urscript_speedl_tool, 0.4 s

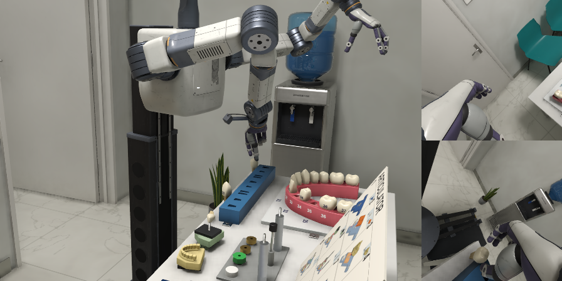R 166 453 1438, 18 98 2, -11 0 99, 42, tips 15 19 124, 24 75 125, 7 75 125, -10 40 66, -21 39 60. L 524 79 1456, 0 100 0, -83 0 56, 96, tips 15 12 123, 21 -106 124, 4 -106 125, -13 -107 122, -28 -104 102. Base. Camera 534, 1 27 96, 100 -2 0

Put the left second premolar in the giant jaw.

speedl(in_tool([0.008, 0.001, 0.048, 0.01, 0.01, 0.07]), a=5) # right
rq_move(186) # right
set_thumb([0.000, 0.016, 0.000]) # right
set_index([-0.001, -0.013, 0.000]) # right
set_middle([0.000, -0.017, 0.000]) # right
set_ring([0.000, 0.000, 0.000]) # right
set_little([0.000, 0.000, 0.000]) # right
speedl(in_tool([0.000, 0.000, 0.000, 0.00, 0.00, 0.00]), a=5) # left
rq_move(0) # left
set_thumb([0.000, 0.000, 0.000]) # left
set_index([0.000, 0.000, 0.000]) # left
set_middle([0.000, 0.000, 0.000]) # left
set_ring([0.000, 0.000, 0.000]) # left
set_little([0.000, 0.000, 0.000]) # left
set_base([0.000, 0.000, 0.000])
